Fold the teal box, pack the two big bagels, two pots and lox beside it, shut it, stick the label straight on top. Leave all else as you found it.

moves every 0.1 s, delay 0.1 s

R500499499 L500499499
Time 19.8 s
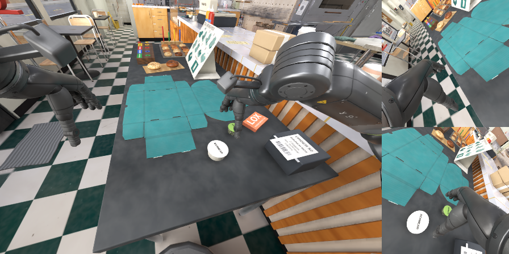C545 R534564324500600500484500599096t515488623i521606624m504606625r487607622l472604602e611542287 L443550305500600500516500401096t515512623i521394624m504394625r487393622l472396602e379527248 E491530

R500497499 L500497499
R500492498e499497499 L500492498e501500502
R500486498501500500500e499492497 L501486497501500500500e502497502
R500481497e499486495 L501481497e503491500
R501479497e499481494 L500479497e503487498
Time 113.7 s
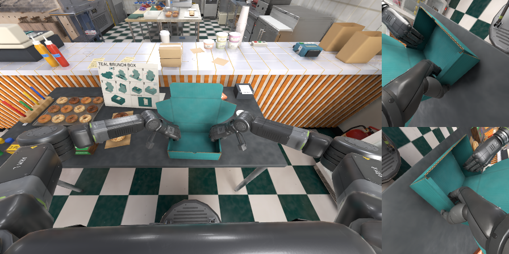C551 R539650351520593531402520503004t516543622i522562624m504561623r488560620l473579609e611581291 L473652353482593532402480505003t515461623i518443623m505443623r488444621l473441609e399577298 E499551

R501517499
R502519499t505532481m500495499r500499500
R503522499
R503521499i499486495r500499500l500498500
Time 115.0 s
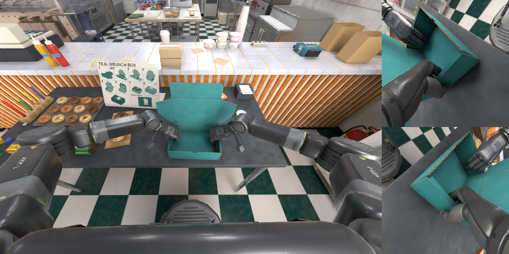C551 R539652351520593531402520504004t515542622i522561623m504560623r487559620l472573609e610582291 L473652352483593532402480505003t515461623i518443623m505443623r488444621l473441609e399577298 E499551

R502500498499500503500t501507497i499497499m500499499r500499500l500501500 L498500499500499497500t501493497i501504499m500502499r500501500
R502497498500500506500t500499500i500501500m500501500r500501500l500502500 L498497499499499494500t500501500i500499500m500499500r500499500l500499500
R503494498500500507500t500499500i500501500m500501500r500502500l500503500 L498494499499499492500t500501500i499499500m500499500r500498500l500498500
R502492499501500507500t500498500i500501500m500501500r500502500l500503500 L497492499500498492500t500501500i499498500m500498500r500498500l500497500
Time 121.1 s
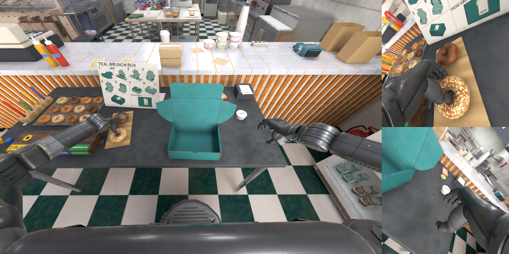C551 R588623339497598517480482596060t515510624i521584626m504584625r488585622l473587609e638553247 L386655369499600502547502412046t515484624i521422625m504423625r488421622l472420609e379579275 E499551

Lt500496500i500505500m500505500r500505500l500505500
Li500505500m500505500r500505500l500505500
Lt500496500i500505500m500505500r500505500l500505500
Lt500496500i500505500m500505500r500505500l500505500
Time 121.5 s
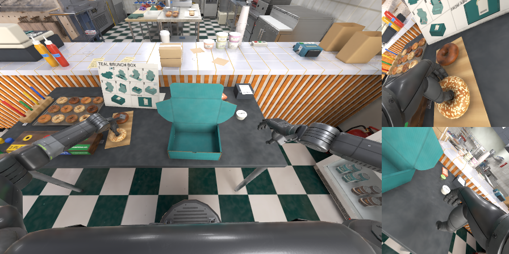C551 R588623339497598517480482596060t515510624i521584626m504584625r488585622l473587609e638553247 L386655369499600502547502412037t515480624i521428625m504429625r488427622l472426609e379579275 E499551

Lt500501500i500505500m500500499r500505500l500505500
Lt500496499i500502499m500501499r500505500l500505500
Lt500490498i500503499m500502499
Lt501485497i500504498m500504499
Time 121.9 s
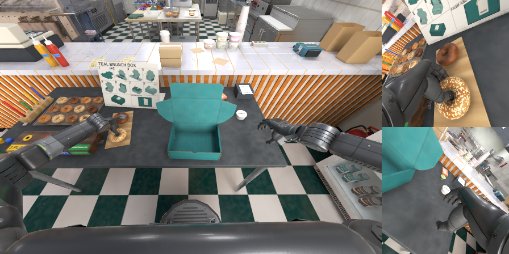C551 R588623339497598517480482596060t515510624i521584626m504584625r488585622l473587609e638553247 L386655369499600502547502412035t515480624i521430625m504430625r488434622l472432609e379579275 E499551

Li500506499
Li500507499m500505499r500501500l500501500
hold
Lt500489498
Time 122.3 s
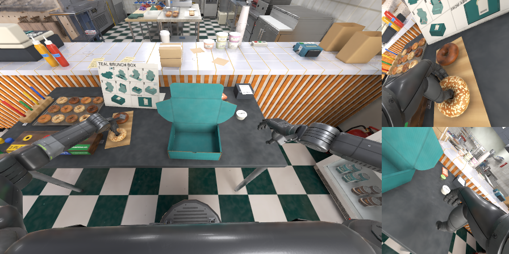C551 R588623339497598517480482596060t515510624i521584626m504584625r488585622l473587609e638553247 L386655369499600502547502412032t516477624i521430625m504431625r488435622l472434609e379579275 E499551

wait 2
L502488498500502500500
L505472495500503499500
L516464488500509497500t500488498i500507499m500506499r500502500l500501500e484479486
L531469477500518495500e482478481
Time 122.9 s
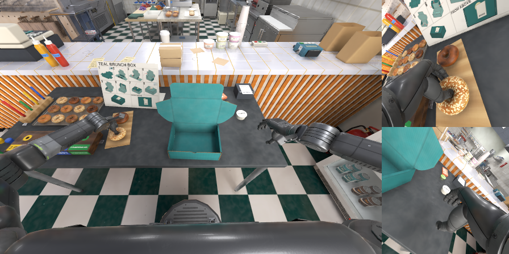C551 R588623339497598517480482596060t515510624i521584626m504584625r488585622l473587609e638553247 L388649368500600502544502410031t515477624i521431625m504431625r488435622l472434609e376575271 E499551

L546476470500524495500
L557478469501527497500
L563478472503527499500
L566477476504526500500
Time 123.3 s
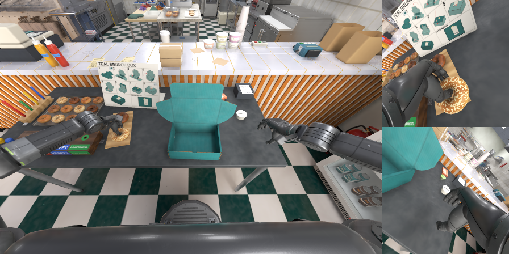C551 R588622339497598517480482596060t515510624i521584626m504584625r488585622l473587609e638553247 L407639357505600502513502401029t515476624i521432625m504432625r488437622l472435609e371569264 E499551

L566477479503524501500
L567479482503523501500e505500512
L568484488502521501500e512505523
L570490495500518501500e520511534
